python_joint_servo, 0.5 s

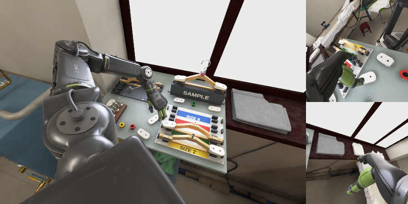R joints 94 27 -65 87 -120 96 -129, 579 -113 399, 0 0 -100, 100 0 0, 96, tips 15 -12 123, 21 106 124, 4 106 125, -13 107 122, -28 104 102. L joints 82 85 -114 94 131 -56 -98, 334 403 68, -1 0 -100, -11 99 0, 51, tips 15 -14 124, 24 -79 126, 6 -80 125, -10 -40 66, -22 -39 60. Torso joints 469. Base. Head 54 48. Camera 69 66 640, 39 54 -74, 81 -59 0
right.servo_j([1.640, 0.474, -1.126, 1.517, -2.089, 1.681, -2.243])
right.gripper.move(0.096)
right.move_thumb(0.015, -0.012, 0.123)
right.move_index(0.021, 0.106, 0.124)
right.move_middle(0.004, 0.106, 0.125)
right.move_ring(-0.013, 0.107, 0.122)
right.move_little(-0.028, 0.104, 0.102)
left.servo_j([1.439, 1.475, -1.986, 1.638, 2.286, -0.979, -1.709])
left.gripper.move(0.051)
left.move_thumb(0.015, -0.014, 0.124)
left.move_index(0.024, -0.079, 0.126)
left.move_middle(0.006, -0.080, 0.125)
left.move_ring(-0.010, -0.040, 0.066)
left.move_little(-0.022, -0.039, 0.060)
torso.move(0.469)
base.move(0.000, 0.000, 0.000)
head.move(0.944, 0.833)

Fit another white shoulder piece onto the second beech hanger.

right.servo_j([1.640, 0.475, -1.126, 1.520, -2.088, 1.682, -2.241])
left.servo_j([1.345, 1.353, -1.984, 1.448, 2.334, -1.108, -2.032])
left.gripper.move(0.052)
left.move_thumb(0.015, -0.013, 0.124)
left.move_index(0.024, -0.080, 0.126)
left.move_little(-0.022, -0.039, 0.059)
